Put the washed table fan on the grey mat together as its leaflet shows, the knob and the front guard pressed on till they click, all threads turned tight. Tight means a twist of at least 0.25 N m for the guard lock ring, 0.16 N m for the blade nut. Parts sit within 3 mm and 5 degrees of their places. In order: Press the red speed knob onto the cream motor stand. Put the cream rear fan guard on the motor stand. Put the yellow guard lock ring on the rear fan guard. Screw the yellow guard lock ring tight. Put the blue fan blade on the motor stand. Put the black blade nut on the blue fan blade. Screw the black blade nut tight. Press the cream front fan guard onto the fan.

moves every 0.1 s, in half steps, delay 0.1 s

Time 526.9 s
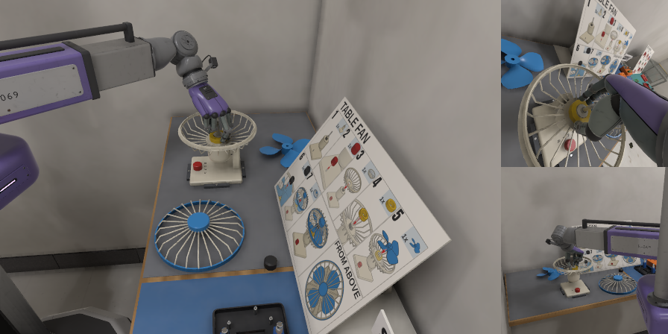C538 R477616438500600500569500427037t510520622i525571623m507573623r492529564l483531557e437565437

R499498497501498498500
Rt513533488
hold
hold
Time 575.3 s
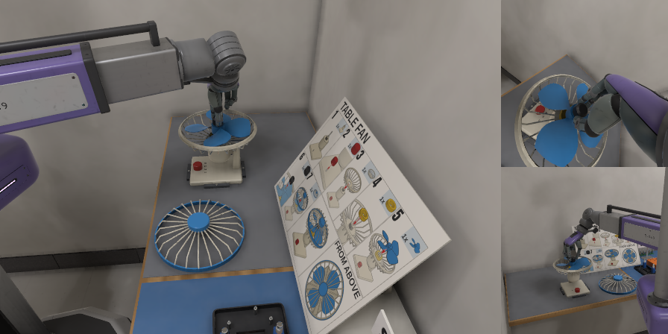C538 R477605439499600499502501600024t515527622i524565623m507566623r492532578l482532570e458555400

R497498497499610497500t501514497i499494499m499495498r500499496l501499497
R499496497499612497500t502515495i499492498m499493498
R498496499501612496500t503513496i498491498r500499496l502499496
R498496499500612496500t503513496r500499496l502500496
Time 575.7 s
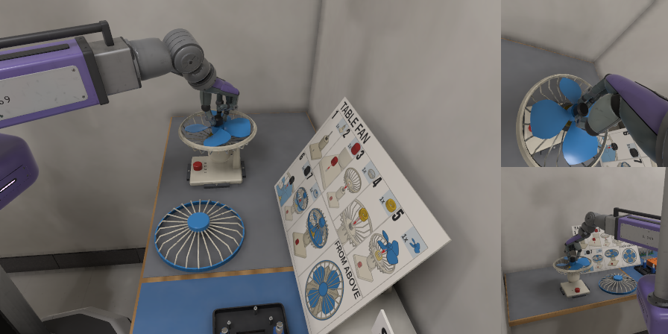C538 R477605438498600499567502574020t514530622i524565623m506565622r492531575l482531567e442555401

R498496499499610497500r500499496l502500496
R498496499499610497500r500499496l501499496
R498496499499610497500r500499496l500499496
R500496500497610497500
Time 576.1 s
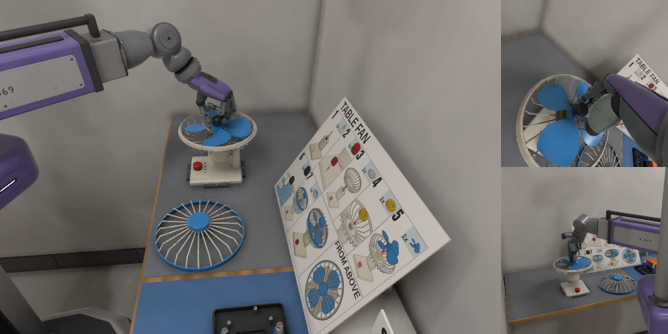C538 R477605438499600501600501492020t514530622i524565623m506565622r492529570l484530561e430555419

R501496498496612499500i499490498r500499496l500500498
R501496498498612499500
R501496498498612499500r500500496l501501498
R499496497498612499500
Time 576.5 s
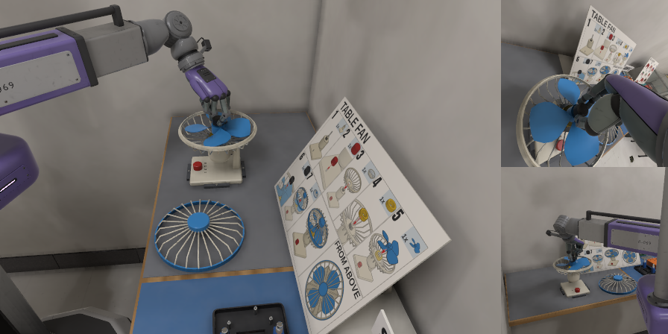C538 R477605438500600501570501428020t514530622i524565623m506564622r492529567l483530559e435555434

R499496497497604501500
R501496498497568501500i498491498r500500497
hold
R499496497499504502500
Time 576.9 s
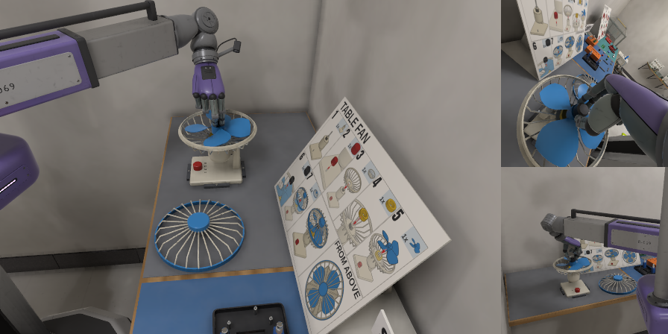C538 R477605438501600500517500402020t514530622i524564623m506564622r492529565l484531557e450555447

Rt504512496i498492498m501496499
Rt503507498i499495499m501498499
Rt501503500i500498500m500499500r500500499
R499496497500494500500t499500500i501500500m499500500r500500501l500500501
R499496497500456500500i500501500m499501500r499500500l500500501
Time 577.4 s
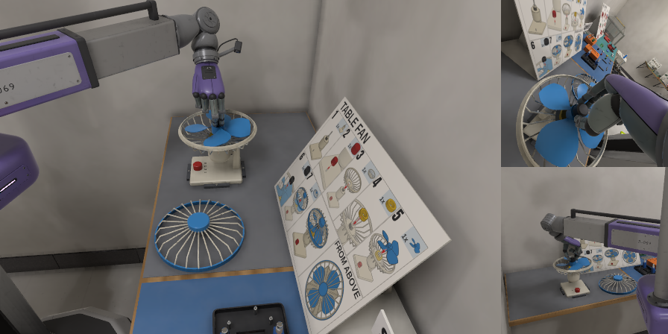C538 R477605438500600500517500401021t514529622i524565623m506565622r493529564l484531556e450555447

R498498499502414501500t500500499r500500499l501500500
R498498499500392500500t500499500i499501500m500501500r500500499l500500499
R499498497500390500500t500497500i500503500m500503500
R499498497501388498500t500497500i500503500
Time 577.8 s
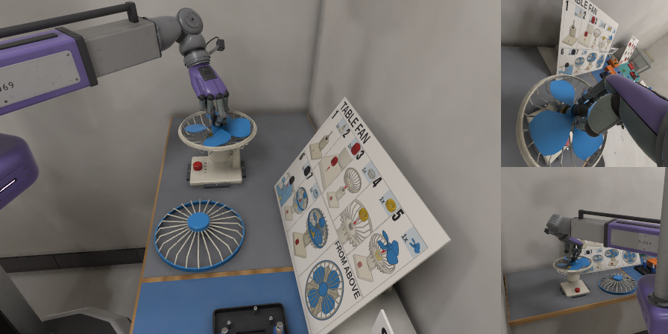C538 R477605439499600499571500430025t514527622i524566623m505566623r493529565l483531556e436555435

R497498497503388499500i500503500r500500503l500500502
R497498497503388499500t501500500m501501500l500500509
R499498497503388499500r499501509l500500507
R499496497503388499500l499501509
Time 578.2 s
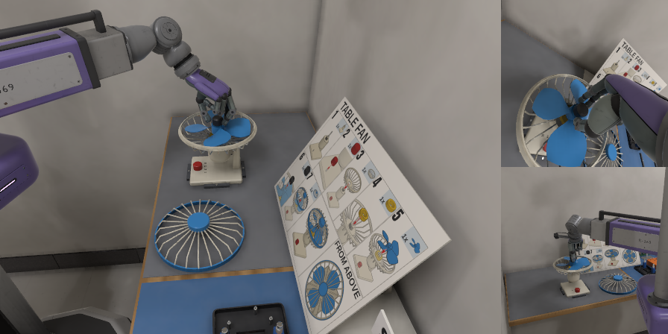C538 R477605438499600499600501504030t514525622i524570623m506569623r493529568l483530561e431555415

R500496496503388499500
R501498496504388500500r500501503l500501505
R501498498504388501500r500501503
R501496498504388501500l500501502
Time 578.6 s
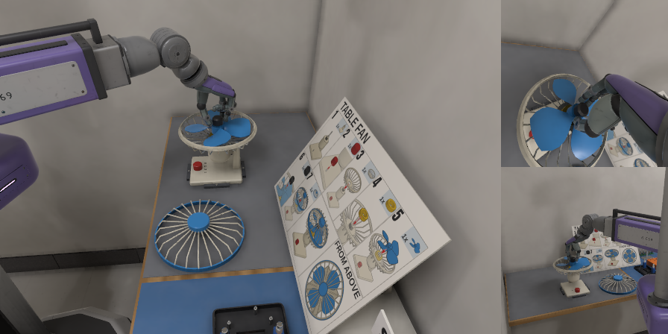C538 R476605438500600498572501569030t515525622i524570623m506569623r492530575l482531567e438555403

R501496498504388501500l500501502
R501498498503388503500r500501501l500501502
R501498498501396503500
R501496498501434503500
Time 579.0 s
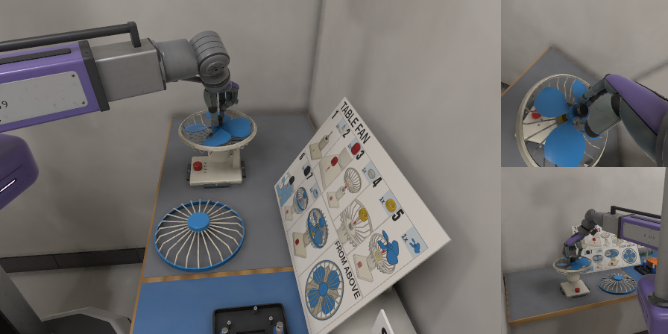C538 R477605438501600499489501599030t515525622i524570623m506569623r492531578l482532570e463555401

R501496498501474503500
R498498499
hold
hold
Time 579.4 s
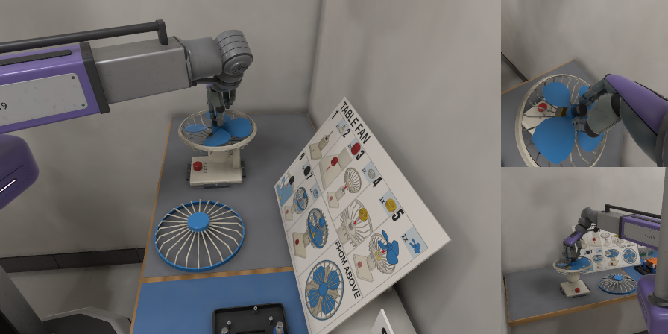C538 R477604438500600500469500595030t515525622i524570623m506569623r492532579l482532570e466555402

R499498497
Rt500504500i500493499m500497500
Rt500506500i500491499m500495500
Rt500506500m500495500
Rt500501500i499500500m500495500
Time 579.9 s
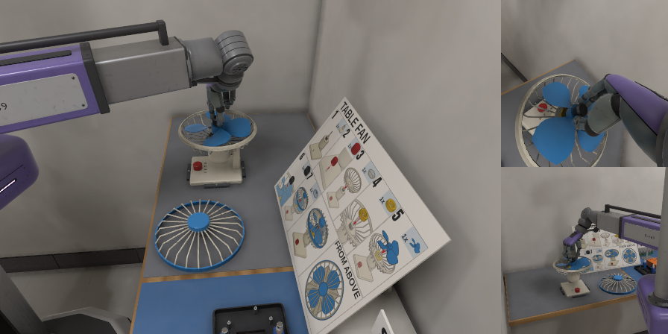C538 R477605438500600500469500595023t515528622i524566623m506567623r492532579l482532570e466555402

Rt501505498i499498499m500499499
Rt501510497i499495499m500497498r500499497l501499498
R499498497500526500500t501512496i499494499m500496498r500499496l501499496
R498498499500568500500t501511497i499494499r500499496l502499496
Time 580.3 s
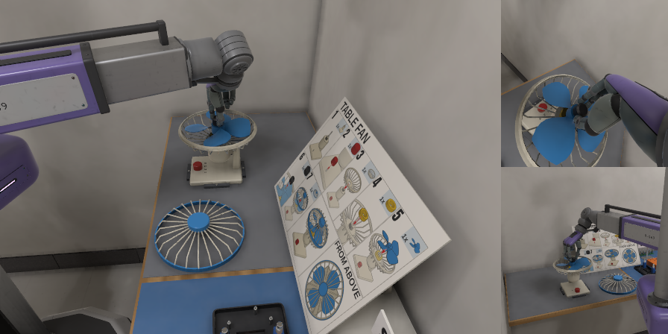C538 R477605438500600500469500595022t515529622i524565623m506565623r492531578l482532570e466555402

R496498499501598498500r500499496l502499496
R496498499499610497500i499493499r500499496l502500496
R498498499499612497500t503512496m500495498r500499496l501499496
R498498499501610498500t504513496i498492498m500494498r500499496l501499496
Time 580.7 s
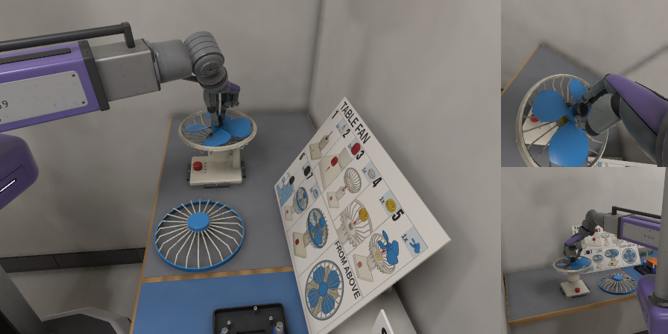C538 R477605438499600499532501595020t513530622i524565623m506565623r492530573l484531564e450555399

R496498499501610496500t504514495r500499496l500499496
R498498499499610497500r500499496
R498496499499610497500t504513496i499491498m499494498r500499496
R498496499499612497500r500499496l500501499
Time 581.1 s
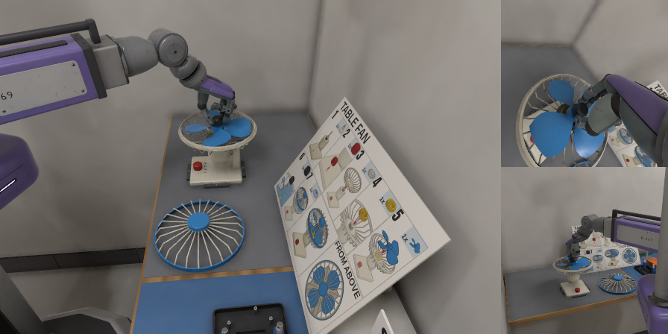C538 R477605438498600500591501542020t514530622i524565623m507565622r492529569l484530559e433555408

R498496499497612497500
R500496500496612499500
R500496500498610499500
R500496500498612499500m500495498r499501498l501500499
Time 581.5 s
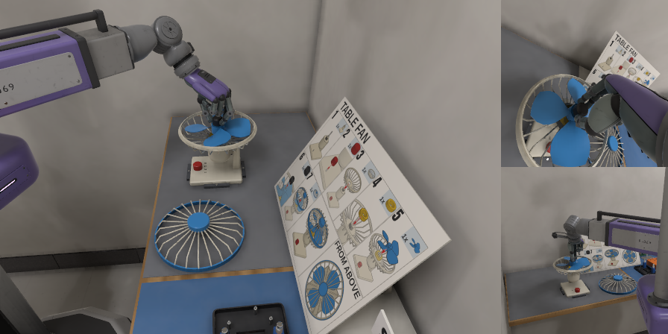C538 R477605438500600501588501453020t514530622i525565623m506564622r492528566l483531558e434555432

R500496500497612501500
R500496500497612501500
R501496498497586501500
R501496498497544501500
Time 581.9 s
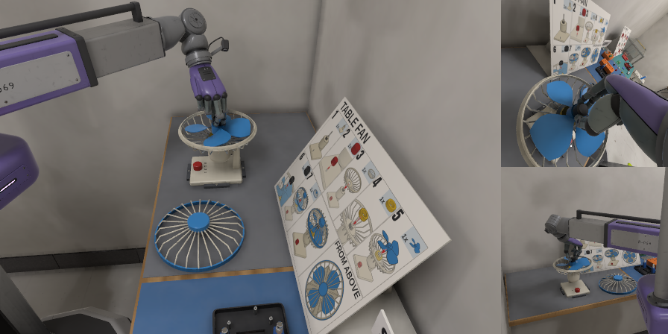C538 R477605438501600501536500407020t514530622i525565623m506564622r492528565l483531556e445555444

hold
hold
Rt503510497i498494499m500496499r500500498l500500501
R499496497499494502500t501503499i499498499m500499499r500500499l500500501
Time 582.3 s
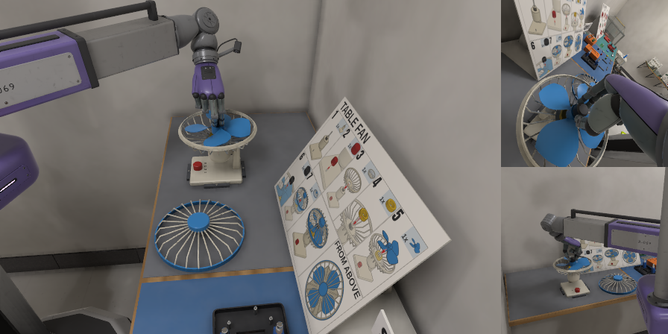C538 R477605438500600500517499401020t514530622i524565623m506564622r492528565l483531556e450555447

R499496497501456503500t500499500i501500500m500501500r500500501l501500500
R499498497502414501500i501501500r500500501l501500500
R499496497501394498500m500501500
R498498499501388498500t499500500i500501500m500501500r500500499
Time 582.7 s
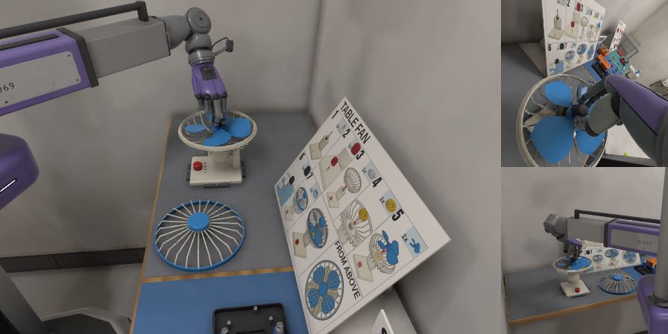C538 R477605438499600500555500417023t514528622i525566623m506566623r492528566l483531556e439555439

R498498499500388500500t500498500i500503500m500503500
R499498497500388500500t500497500
R499498497503388499500i500502500r500500501l500500502
R499498497504390500500t500499500i499501500r499501504l500500505
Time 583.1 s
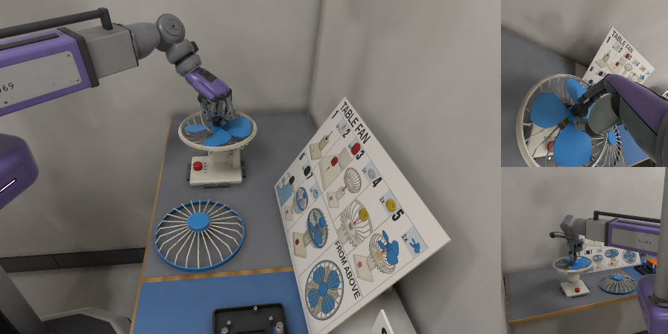C538 R477605439499600498597501475028t514526622i525568623m506568623r492528565l483530556e431555425

R499498497503388499500t501500500r499501506l499500505
R500498496503388499500r500501504l499501509
R500498496504390501500m501501500r500501503l500501506
R501496496504390501500r500501503l500501503
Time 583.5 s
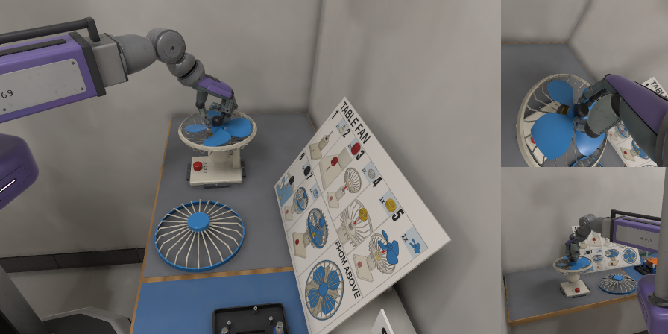C538 R476605438499600498584502554029t514525622i524569623m506569623r492529571l482531562e435555407

R503496499504388501500r500501503l500501502
R500498500504390501500r500501503l500501502
R500498500503390503500r500501503l500501502
R501498498503396503500r499501503l500501504
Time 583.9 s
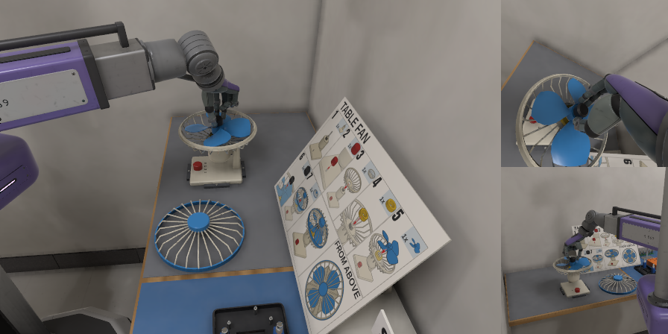C538 R476605438501600499509501600030t515525622i524569623m507570623r492531576l482532567e457555400

R501496498503434503500
R499498497501474503500r500500501l500500502
Rl500500501
hold
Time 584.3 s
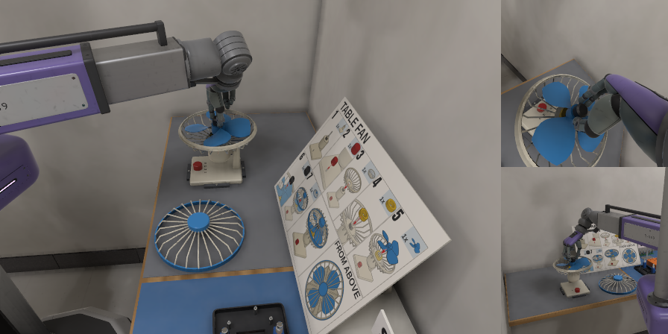C538 R477605438500600500469500595030t515525622i524569623m507570623r491532579l482532570e466555402

Rt500503500i500497500m500499500
Rt500506500i500494500m500496500
Ri500494500
Rt500502499i500495499m500496500
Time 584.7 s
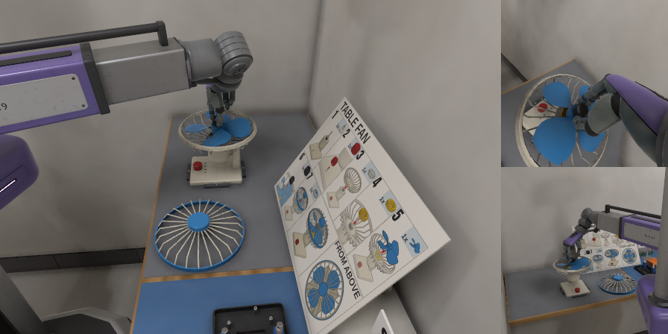C538 R477605438500600500470500595023t515528623i524565623m507567623r491531578l482532570e466555402

R498498499500508500500t500500499i499499499m500495500
R498498499500546500500t501506498i499496499m500498499r500500499
R499498497498586499500t501513497i499494499m499498499r500499496l501499498
R497496497500606500500t502515496i499492499m499497498l502499496
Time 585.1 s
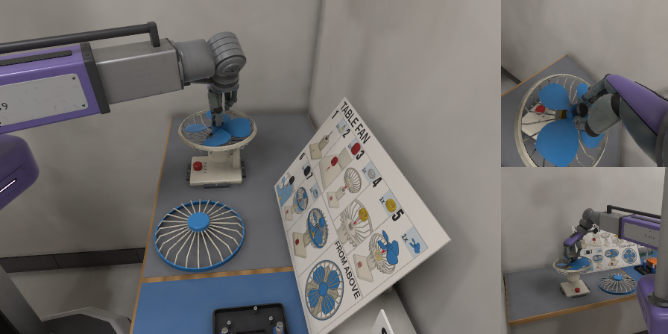C538 R477605438499600499492501600022t514528622i524565623m507565623r491531578l482532570e463555401

R496496499501610498500t503515496i499491499m500495498r500499496
R498498499501612496500m500495498r500499496l502500496
R498498499500612496500t504514496i498491498r500499496l501499496
R498496499499612497500r500499496l501499496
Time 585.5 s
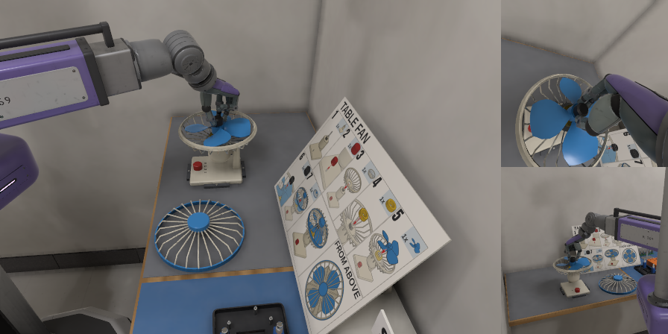C538 R477605438499600499574501567020t513530622i525564623m506565622r492530573l483531564e438555403

R498496499499612497500t505514495r500499496l501499496
R498496499499612497500r500499496l501500497
R498496499499610497500r500499496l500500497
R500496500499610497500t504513496i498490498r500499496
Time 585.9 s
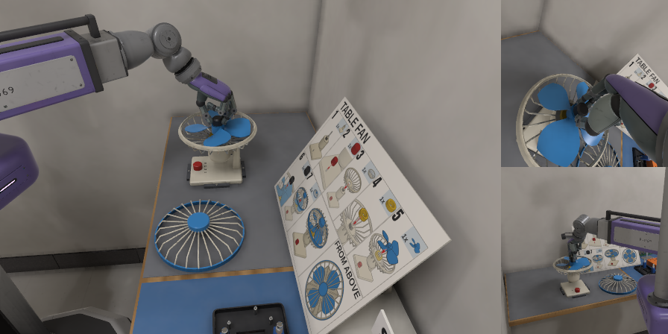C538 R477605438499600501600502492020t514530622i524565623m506565622r492529569l484530559e430555419

R500496500497612497500
R500496500496612499500r500500497l500501499
R500498500497612501500
R501498498497612501500
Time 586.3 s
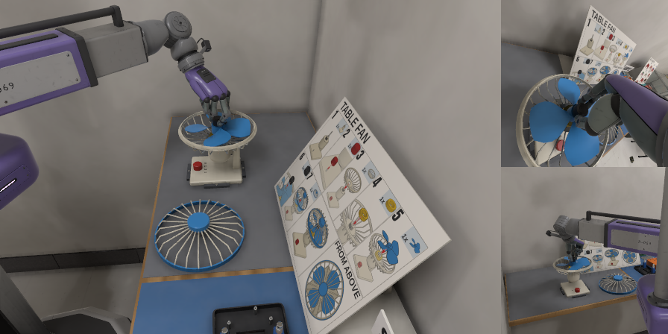C538 R477605438500600501562501422020t514530622i524564623m506564622r492528566l483531557e439555439

R499496497497604501500r500501497
R498496499497566501500
R500496500497526501500
R499496497
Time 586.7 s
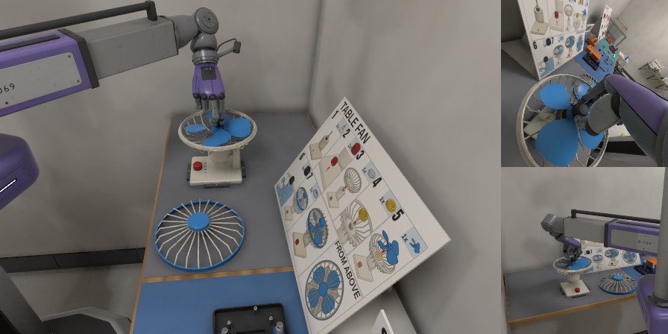C538 R477605438500600500518500402020t514530622i524564623m506564622r492529564l483531557e450555447

hold
Rt503511497i499493499m500497499
Rt501504499i500498500m500499500r500500499
R499496497500494500500t500499500i500501500m500501500r500500501l501500500
R498498499502456501500r499500500l500499500
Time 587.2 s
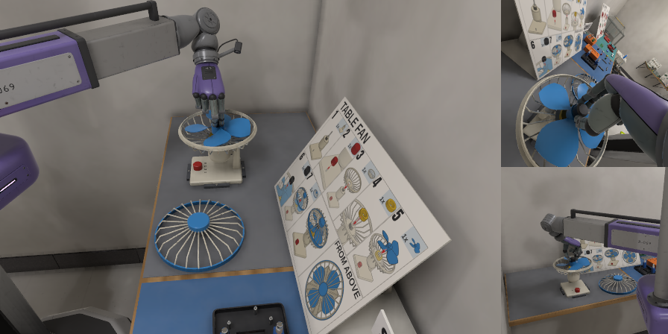C538 R477605438500600499519499402022t514528622i524565623m506565622r492529564l483531557e450555447

R498498499502414501500i500501500m500501500r500500499l499500500
R499498497500392500500t500499500i500501500m500501500r500500499l500501500
R499498497501388498500t500497500i500503500m500503500l500501500
R499498497501388498500t500496500m500504500l501500500
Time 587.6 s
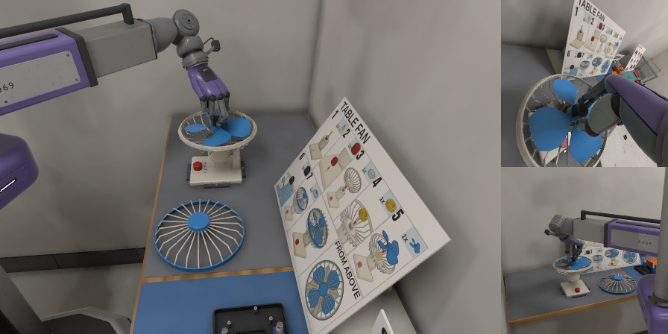C538 R477605438499600499572501431025t514527622i524566623m506567622r492529564l482531556e439555439

R499498497503390499500m500502500
R498498499503390499500t501500500i500502500r500500503l500499505
R497498497503388499500i500501499r499501510l500500509
R500498496503388499500l500501510
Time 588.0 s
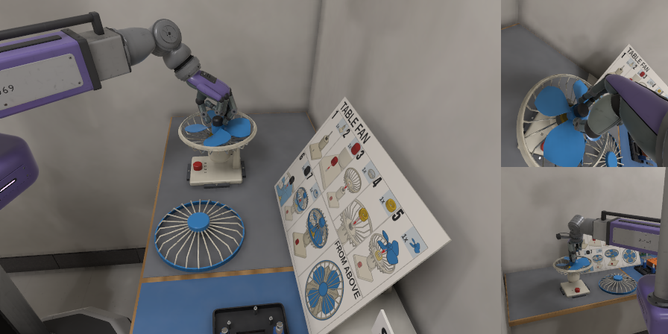C538 R477605439499600499600501505030t514524622i524570624m506569622r492529566l482531559e431555420

R500496496503390499500r499501505l500501507
R501496498504388500500r500501503l500502504
R501496498504390501500r500501503l500501502
R501498496504390501500r500501503l500501502
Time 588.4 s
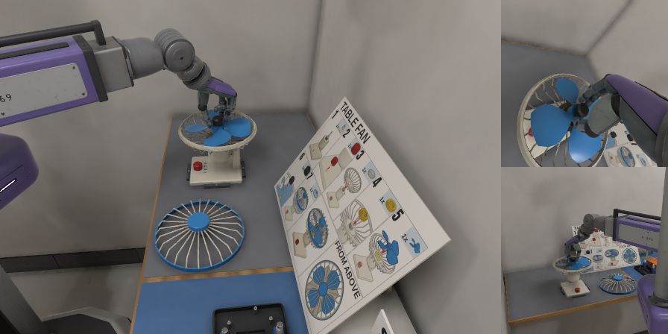C538 R476605438500600498557502582030t515525622i524570623m506569622r492531576l482532567e442555401

R501498498504388501500l500500502
R501498498504388501500l500500503
R501498498501396503500l500500502
R501498498501434503500
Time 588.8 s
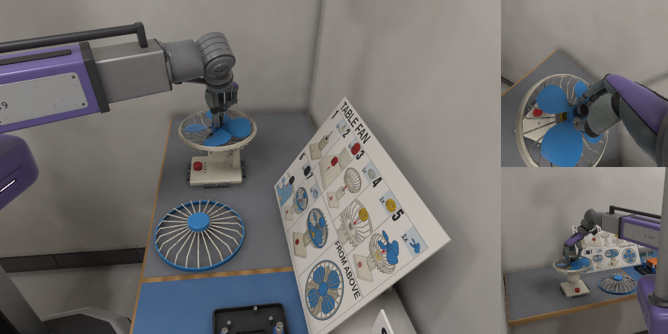C538 R477605438501600499481501598030t515525622i524570623m506569622r491531578l482532570e462555401

R500498500501474503500
hold
R499498497
hold
hold
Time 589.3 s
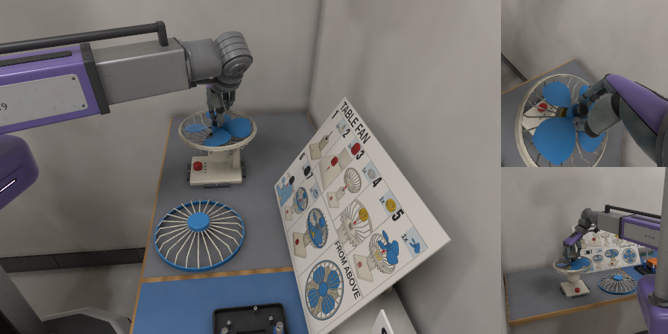C538 R477605438500600500470500595030t515525622i524570623m506569622r491531578l482532570e466555402

Rt500505499i500499500m500498500
Rt500506499i500495500m500496500
Rt500505500i500492500
Rt500499500i500497500m500496500
Ri499501500m500496500
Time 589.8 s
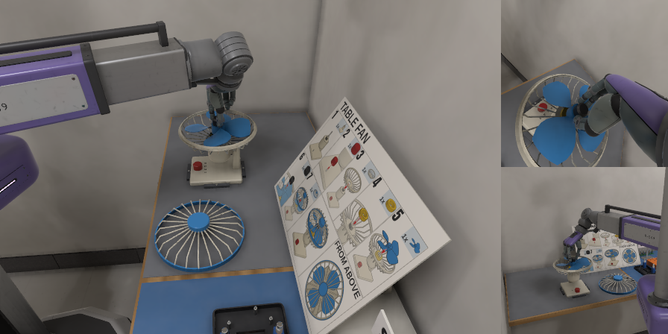C538 R477605438500600500470500595023t515528622i524565623m506566623r491531578l482532570e466555402

R498498499500506500500t500502499i499499500m500501500
R499498497500538500500t501511497i499494499m500497498r500500498l501500499
R499498497500574500500t502517495i499491498m500494497r500499496l501499496
R496498499500592500500t502514496m500495498l502499496
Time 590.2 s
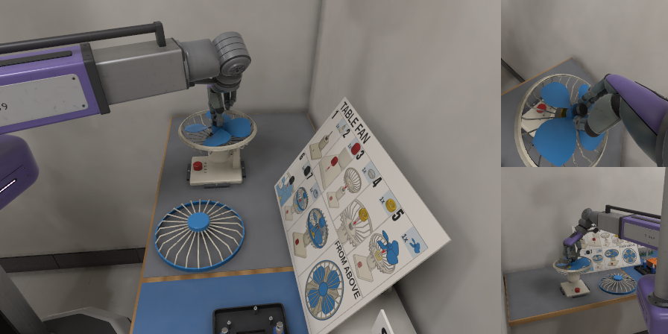C538 R477605438500600500481500598022t514528622i524565623m506565622r491531578l482532570e463555401

R496496499501596498500t503514496i499492498m500494498r500499496l502499496
R496496499499598497500t504517495i499491498m500493498r500499496l501500496
R496496499499598497500t504519494i498490498r500499496l501499496
R496496499501596498500t505520492i498489497m499491496r500499496l501499496
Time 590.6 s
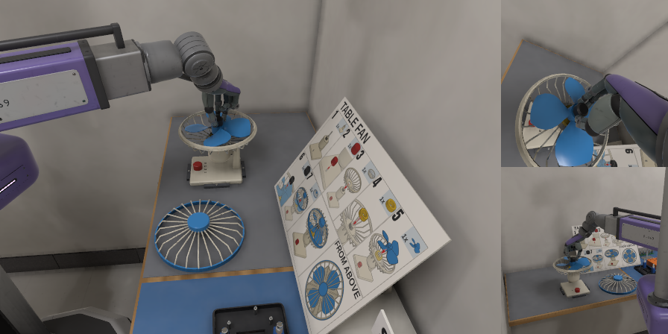C538 R477605438499600499548501588020t513530622i524564623m506564622r492530574l484531564e445555400

R498498499501596498500i498488497m499491496r500499496l501500496
R498498499499594497500t505520493r500499496
R497496501499594497500m500492497r500499496l500500498
R497496501499596497500r500500496l500500498
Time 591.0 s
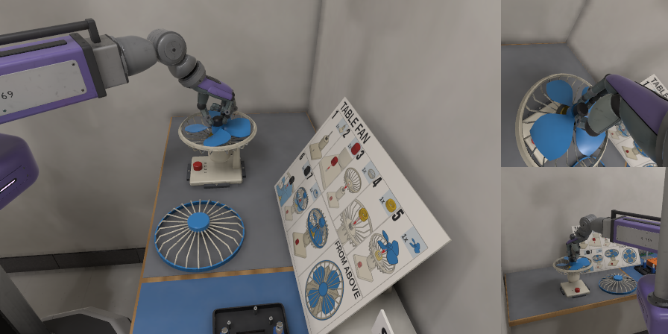C538 R477605438499600500596501528019t514530622i524565623m506564622r492529569l484531559e431556413

R498496499499594497500
R500496500499580497500r500500497
R500496500498564499500
R500496500498554499500r500500497
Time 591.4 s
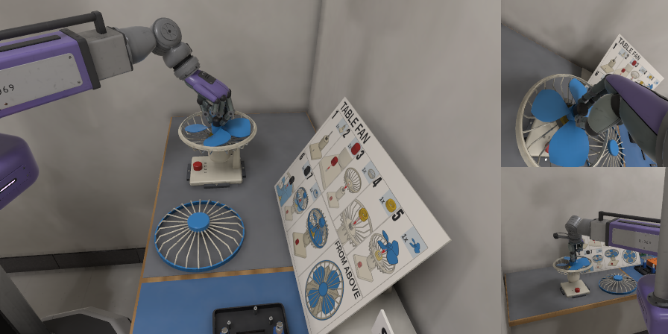C538 R477605438500600501594500466019t514530622i524564623m506564622r492528566l484531556e432556427

R500496500498552499500
R500496500497552501500
R500496500499554502500
R501496498500552500500
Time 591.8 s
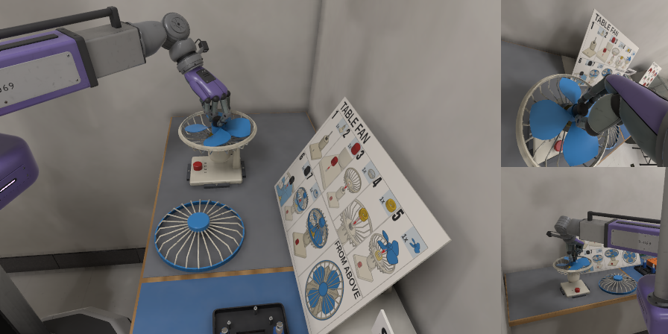C538 R477605438500600500574500433019t514530622i524564623m506564622r492528565l484531556e437556437

R501496498498552499500
R501496498498552499500
R501496498500554500500
R501496498499554502500
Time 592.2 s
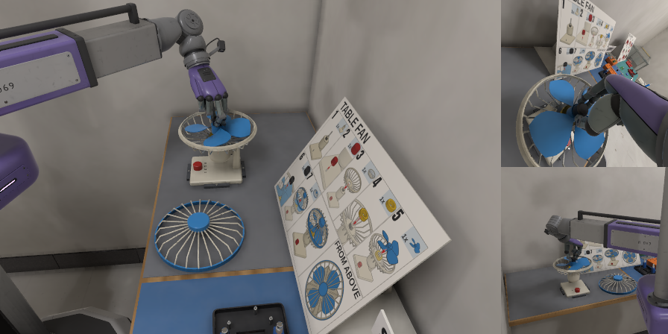C538 R477605438501600500544500410019t514530622i524564623m506564622r492528565l484531556e444556444

R501496498499548502500t506520492
R501496498500530500500
R501496498500512500500
hold
